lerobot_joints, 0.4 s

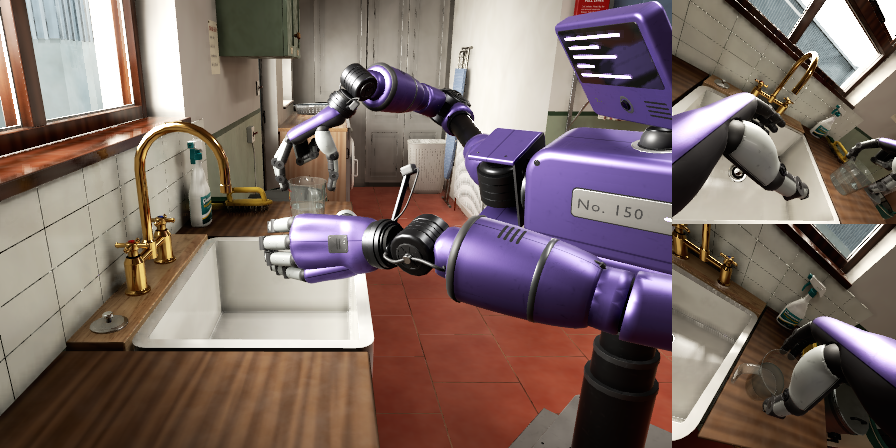R joints 78 135 -47 127 90 -78 54, 345 -853 1039, 0 0 -100, 60 -80 0, 118, tips 26 10 218, 42 154 219, 11 154 219, -18 75 98, -39 73 89. L joints 99 -7 -86 75 101 -17 65, 626 -523 1031, -55 -79 -29, -82 57 0, 150, tips 26 7 218, 37 -169 220, 7 -170 219, -22 -171 213, -48 -171 185. Torso joints 252. Camera 1335 261 1383, -67 -67 -31, -71 71 0
{"right_j1.pos": 78.3, "right_j2.pos": 135.0, "right_j3.pos": -46.5, "right_j4.pos": 127.3, "right_j5.pos": 89.6, "right_j6.pos": -78.2, "right_j7.pos": 54.3, "right_grip.pos": 70, "right_thumb_x.pos": 26.0, "right_thumb_y.pos": 9.9, "right_thumb_z.pos": 217.8, "right_index_x.pos": 41.6, "right_index_y.pos": 153.8, "right_index_z.pos": 219.5, "right_middle_x.pos": 10.9, "right_middle_y.pos": 153.6, "right_middle_z.pos": 219.5, "right_ring_x.pos": -17.7, "right_ring_y.pos": 75.0, "right_ring_z.pos": 98.0, "right_little_x.pos": -39.1, "right_little_y.pos": 73.0, "right_little_z.pos": 89.0, "left_j1.pos": 99.0, "left_j2.pos": -7.3, "left_j3.pos": -86.3, "left_j4.pos": 75.1, "left_j5.pos": 101.1, "left_j6.pos": -17.2, "left_j7.pos": 65.2, "left_grip.pos": 89, "left_thumb_x.pos": 26.0, "left_thumb_y.pos": 6.8, "left_thumb_z.pos": 217.8, "left_index_x.pos": 36.8, "left_index_y.pos": -169.5, "left_index_z.pos": 219.7, "left_middle_x.pos": 6.7, "left_middle_y.pos": -170.0, "left_middle_z.pos": 219.5, "left_ring_x.pos": -22.0, "left_ring_y.pos": -171.0, "left_ring_z.pos": 212.6, "left_little_x.pos": -48.4, "left_little_y.pos": -171.1, "left_little_z.pos": 184.8, "t1.pos": 251.7}

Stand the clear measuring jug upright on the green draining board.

{"right_j1.pos": 78.3, "right_j2.pos": 135.0, "right_j3.pos": -46.5, "right_j4.pos": 127.2, "right_j5.pos": 89.6, "right_j6.pos": -78.2, "right_j7.pos": 54.3, "right_grip.pos": 80, "right_thumb_x.pos": 25.8, "right_thumb_y.pos": 2.2, "right_thumb_z.pos": 217.8, "right_index_x.pos": 41.5, "right_index_y.pos": 162.5, "right_index_z.pos": 219.4, "right_middle_x.pos": 10.9, "right_middle_y.pos": 162.1, "right_middle_z.pos": 219.5, "right_ring_x.pos": -17.6, "right_ring_y.pos": 71.6, "right_ring_z.pos": 111.6, "right_little_x.pos": -36.4, "right_little_y.pos": 66.9, "right_little_z.pos": 99.3, "left_j1.pos": 99.0, "left_j2.pos": -7.3, "left_j3.pos": -86.3, "left_j4.pos": 75.1, "left_j5.pos": 101.1, "left_j6.pos": -17.2, "left_j7.pos": 65.2, "left_grip.pos": 89, "left_thumb_x.pos": 26.1, "left_thumb_y.pos": 6.6, "left_thumb_z.pos": 217.8, "left_index_x.pos": 36.7, "left_index_y.pos": -169.7, "left_index_z.pos": 219.6, "left_middle_x.pos": 6.8, "left_middle_y.pos": -170.2, "left_middle_z.pos": 219.5, "left_ring_x.pos": -21.9, "left_ring_y.pos": -171.3, "left_ring_z.pos": 212.5, "left_little_x.pos": -48.3, "left_little_y.pos": -171.1, "left_little_z.pos": 184.8, "t1.pos": 251.7}
